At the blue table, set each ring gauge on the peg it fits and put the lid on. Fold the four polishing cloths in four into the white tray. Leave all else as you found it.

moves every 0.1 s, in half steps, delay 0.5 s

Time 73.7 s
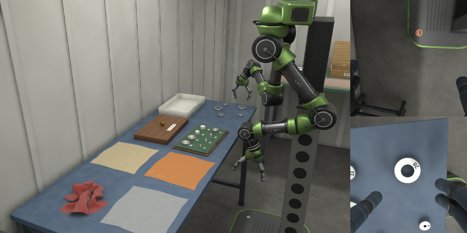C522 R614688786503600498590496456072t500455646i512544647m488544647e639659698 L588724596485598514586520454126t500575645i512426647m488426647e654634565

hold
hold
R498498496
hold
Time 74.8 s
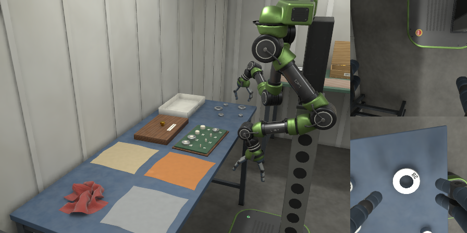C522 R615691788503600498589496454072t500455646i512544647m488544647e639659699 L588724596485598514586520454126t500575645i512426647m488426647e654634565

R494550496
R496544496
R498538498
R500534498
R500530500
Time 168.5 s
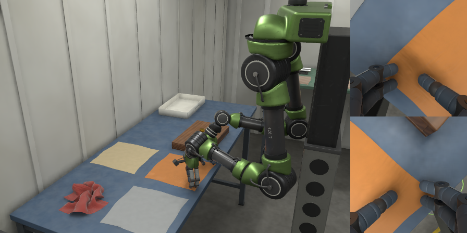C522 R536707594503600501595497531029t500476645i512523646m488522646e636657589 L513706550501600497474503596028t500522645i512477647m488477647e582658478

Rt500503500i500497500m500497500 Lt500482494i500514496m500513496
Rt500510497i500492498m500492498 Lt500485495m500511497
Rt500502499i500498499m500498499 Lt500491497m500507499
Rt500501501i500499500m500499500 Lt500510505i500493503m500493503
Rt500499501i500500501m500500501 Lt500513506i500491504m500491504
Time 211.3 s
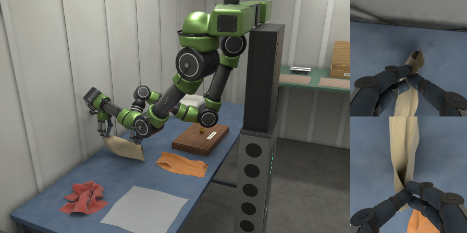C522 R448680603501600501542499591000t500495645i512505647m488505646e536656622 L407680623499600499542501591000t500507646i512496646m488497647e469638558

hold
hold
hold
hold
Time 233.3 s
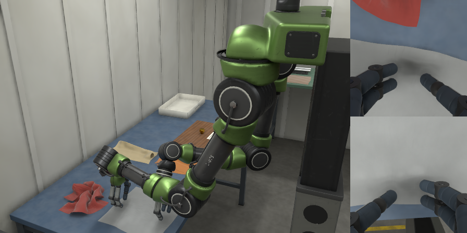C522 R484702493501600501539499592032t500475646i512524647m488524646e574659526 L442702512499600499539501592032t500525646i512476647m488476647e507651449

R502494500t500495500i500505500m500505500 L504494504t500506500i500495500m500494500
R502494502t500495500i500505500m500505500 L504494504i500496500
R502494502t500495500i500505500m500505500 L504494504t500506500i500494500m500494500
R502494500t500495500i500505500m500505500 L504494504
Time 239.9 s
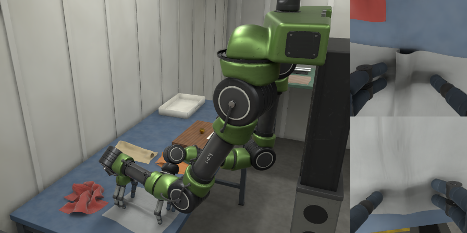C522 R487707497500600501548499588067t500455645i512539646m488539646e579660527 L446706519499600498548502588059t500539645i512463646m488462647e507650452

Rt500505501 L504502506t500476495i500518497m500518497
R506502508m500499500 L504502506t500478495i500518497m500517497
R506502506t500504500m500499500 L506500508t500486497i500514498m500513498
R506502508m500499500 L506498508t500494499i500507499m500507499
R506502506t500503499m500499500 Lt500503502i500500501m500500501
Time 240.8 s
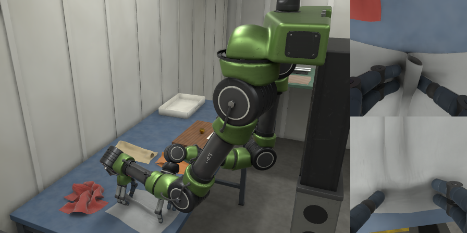C522 R487706498500600501548499588064t500459646i512539646m488540647e580660527 L447707521499600498548502588014t500514640i512483643m488483643e507650453

R506502508 L506500506t500499502i500502501m500503501
R506502508t500500499 L504502506t500494499i500506499m500505499
R506502508 L506502508t500486495i500513496m500512496
R504502508t500499500 Lt500480491i500518494m500517494
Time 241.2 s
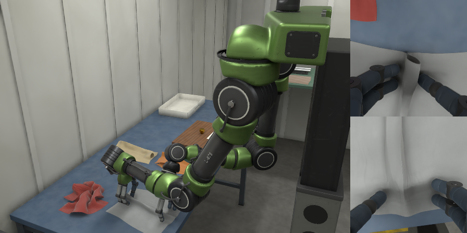C522 R488707499500600501548499588061t500461645i512539646m488539647e581660527 L447706522499600498548502588028t500523644i512478646m488478646e507650453

R504502506 L504500506
R504500504 Lt500491497i500509498m500509498
Rm500502500 Lt500500502i500502501m500503501
Lt500503504i500499502m500500502
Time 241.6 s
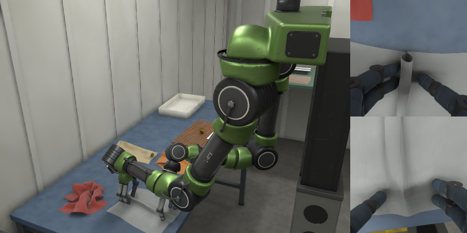C522 R488707500500600501548499588060t500461645i512539646m488538647e582660528 L448706523499600498548502588023t500520645i512480646m488480646e507650454

L502498500t500504504i500498502m500499502
Lt500504503i500498502
Lt500503502i500498502m500498501
Lt500503501i500498501m500498501
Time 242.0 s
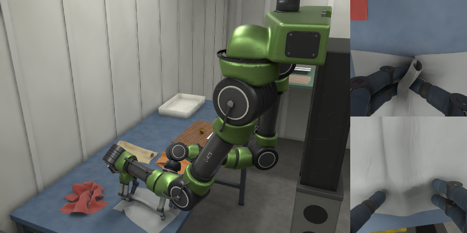C522 R489707502500600501548499588062t500460645i512539646m488538647e582660528 L448707524499600498548502588000t500505639i512493642m488492642e507650454

Lt500502501i500498501
hold
Lt500501501m500499501
Lt500502501i500498501
Lt500499500i500500501m500501500
Lt500492497i500506498m500506498
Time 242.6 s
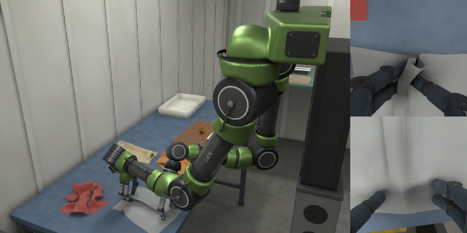C522 R489707502500600501548499588062t500460645i512539646m488539646e582660528 L449707524499600498548502588003t500511644i512491645m488490645e507650454

Lt500485493i500511495m500512495
Lt500483491i500513494m500514494
Lt500486493
Li500511495
Rm500500501
hold
Rm500499500
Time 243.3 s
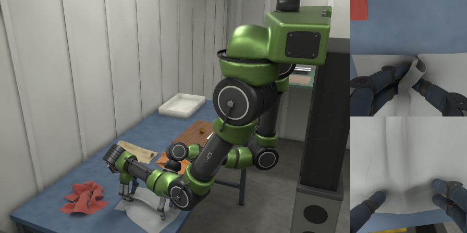C522 R489707502500600501548499588062t500460645i512539646m488540646e582660528 L449707524499600498548502588000t500506642i512494644m488493645e507650454

hold
hold
hold
hold
hold
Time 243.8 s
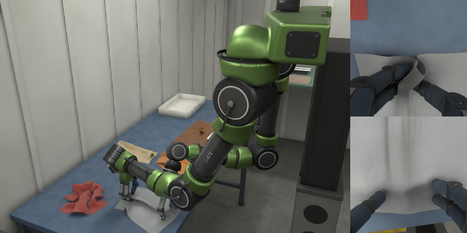C522 R489706502500600501548499588062t500460645i512539646m488539647e582660528 L449707524499600498548502588000t500505642i512494644m488493644e507650454

Rt500499500
hold
hold
hold
hold
hold
hold
Rm500501500
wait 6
Rt500500501
hold
hold
hold
hold
Rt500499500
hold
hold
hold
Rt500499499
hold
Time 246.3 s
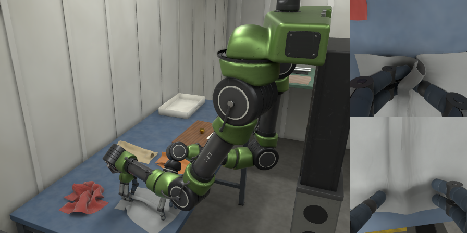C522 R489707502500600501548499588062t500460646i512539646m488539647e582660528 L449707524499600498548502588000t500505642i512494644m488493644e507650454

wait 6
Rm500499500
Rt500500501
hold
hold
hold
hold
hold
R502496500 L502494500
R502492500 L502488500
R502486500 L502484500
R502482498m500501500 L502482498
R502480498 L502480498
R500476498 L502476498
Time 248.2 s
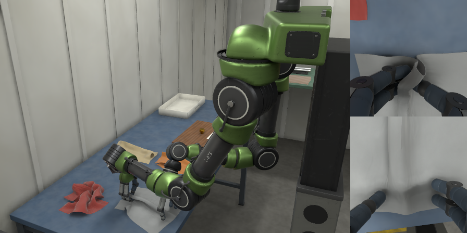C522 R489706502500600501548499588062t500460646i512539646m488539646e582660528 L449707524499600498548502588000t500505642i512494644m488493644e507650454

R500474500 L502474500
R502472500 L500470500
R502470500 L500470500
R502470498 L502470500
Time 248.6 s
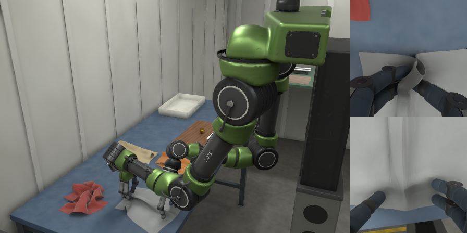C522 R489704502500600501548499588062t500459646i512539646m488539646e582660528 L449704524499600498548502588000t500505642i512494644m488493644e507650454

R502480498 L502478500
hold
hold
R502498500
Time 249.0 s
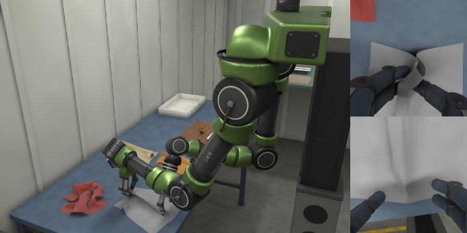C522 R489700502500600501548499588063t500459646i512539646m488539646e582660528 L449700524499600498548502588000t500505642i512494644m488493644e507650454

hold
hold
hold
hold
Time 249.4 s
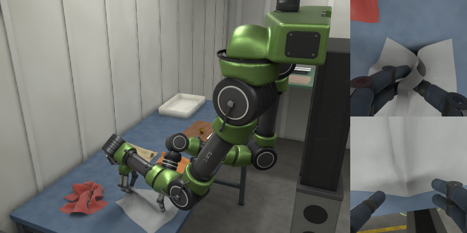C522 R489697502500600501548499588063t500459646i512539646m488539646e581660527 L449697524499600498548502588000t500505642i512494644m488493644e507650455

hold
R498502500t500507499i500493500m500493500 L502502498
R492504502t500512499i500488500m500488500 L502506498
R488506504t500512500i500488500m500488500 L502510498
R488506504t500502500i500499500m500499500 L502512500
R488508504t500509498i500493499m500493499 L502512500
R490508504t500501500i500499500m500499500 L502512500
R490508504t500499500i500500501m500499500 L502510498
R490506504t500494501i500504500m500504500 L502510498
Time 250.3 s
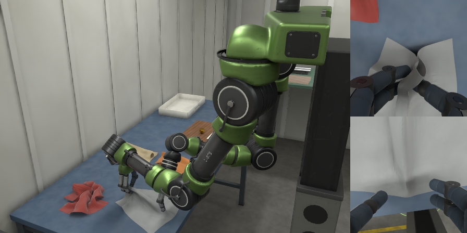C522 R489697502500600501548499588052t500465645i512534647m488534647e580660527 L449697524499600498548502588000t500505642i512494644m488493644e507650454

R488506504500500500500t500487500i500513500m500513500 L502510498
R488506504t500496500i500504500m500504500 L502510500
R488506502t500491500i500510500m500509500 L502510500
R490508502t500497500i500504500m500504500 L502510500
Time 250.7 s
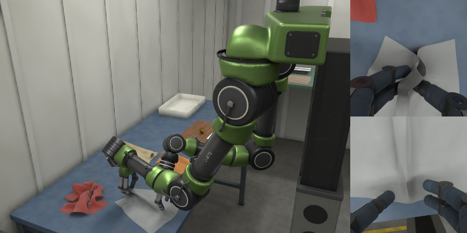C522 R486699503500600501548499588036t500474645i512527646m488527646e579659527 L449699524499600498548502588000t500505642i512494644m488493644e507650454

R492510502t500488500i500512500m500512500 L502508500
R494510502t500487500i500513500m500514500 L502508500
R496512502
R498514502
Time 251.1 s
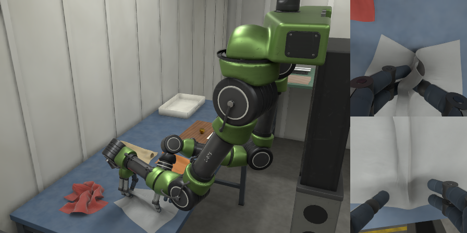C522 R484700504501600501548499588054t500464645i512535647m488535646e577659527 L449701524499600498548502588000t500505642i512494644m488493644e507650454

R500516500m500502500 L502500498
R500516500t500499500
R502518498
R502516500
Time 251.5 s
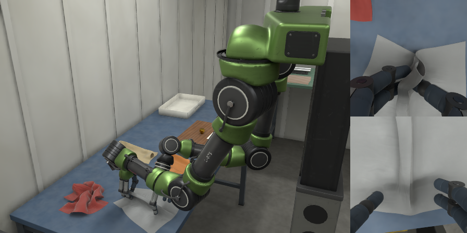C522 R482702504501600501548499588074t500454645i512545647m488545647e575659527 L449703524499600498548502588000t500505642i512494644m488493644e507650454

R502512500
R502504500
hold
hold
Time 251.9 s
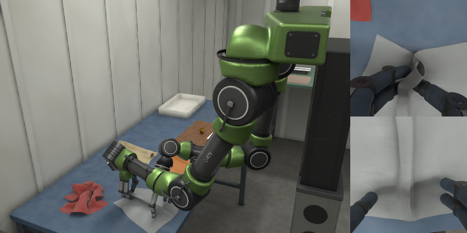C522 R482704504501600501548499588085t500448645i512550647m488551647e575659527 L449704524499600498548502588000t500505642i512494644m488493644e507650454

Rt500505500i500495500m500495500
hold
Rt500505500m500495500
Rt500505500i500495500m500495500
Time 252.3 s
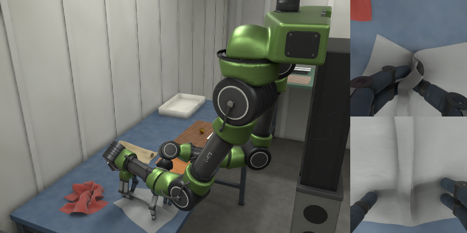C522 R482707505501600501548499588086t500448645i512551647m488551647e575659527 L449704524499600498548502588000t500505642i512494644m488493644e507650454

Rt500505500i500495500m500495500
Rt500505500i500495500m500495500
Rt500505500i500495500m500495500
Rt500505500i500495500m500495500
Rt500505500i500495500m500495500
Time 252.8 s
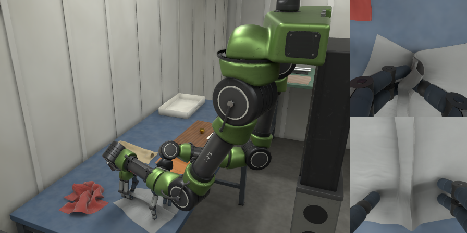C522 R482707505500600501548499588077t500452645i512546647m488546647e575659527 L449704524499600498548502588000t500505642i512494644m488493644e507650454

Rt500505500i500495500m500495500
Rt500505500i500495500m500495500
Rt500505500i500495500m500495500
Rt500505500i500495500m500495500
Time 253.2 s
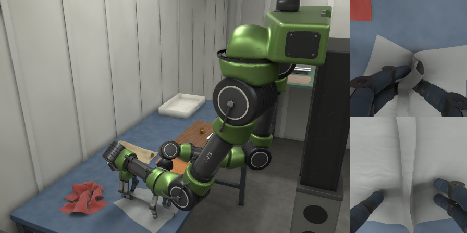C522 R482707505500600501548499588066t500458645i512541647m488541647e576659527 L449704524499600498548502588000t500505642i512494644m488493644e507650454

Rt500505500i500495500m500495500
Rt500505500i500495500m500495500
Rt500505500i500495500m500495500
Rt500505500i500495500m500495500
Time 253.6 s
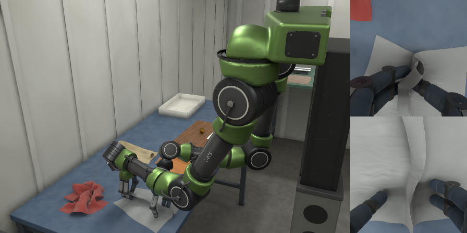C522 R482707505500600501548499588055t500463645i512536647m488535647e575659527 L449704524499600498548502588000t500505642i512494644m488493644e507650454

Rt500505500i500495500m500495500
Rt500505500i500495500m500495500
Rt500505500i500495500m500495500
Rt500504500i500495500m500495500
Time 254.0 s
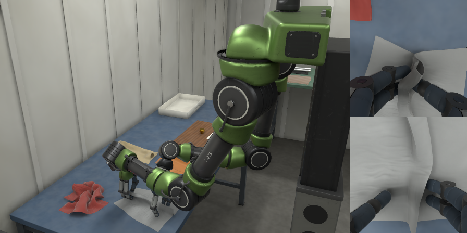C522 R482707505500600501548499588045t500468645i512531647m488530647e575659527 L449704524499600498548502588000t500505642i512494644m488493644e507650454

Rt500504500i500495500m500495500
Rt500504500i500495500m500495500
Rt500504500i500495500m500495500
Rt500504500i500495500m500495500
